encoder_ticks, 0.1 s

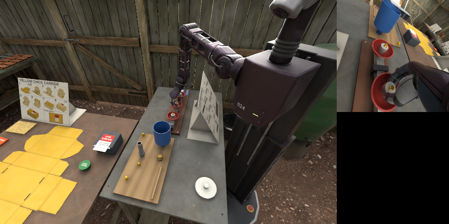R joints 10 108 -102 104 76 32 7, 110 -495 101, -14 -1 -99, 99 8 -14, 21, tips 13 21 104, 20 54 105, 5 55 105, -8 36 47, -18 35 43. Torso joints 731. Base. Camera 603 221 758, -39 -65 -65, -85 53 -3
2158,3280,885,3231,2911,2407,2124,21,13,21,104,20,54,105,5,55,105,-8,36,47,-18,35,43,731,0,0,2048

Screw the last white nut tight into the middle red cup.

2219,3292,837,3321,3337,2396,1978,6,15,36,100,19,47,103,5,47,103,-8,36,47,-18,34,43,731,0,0,2048
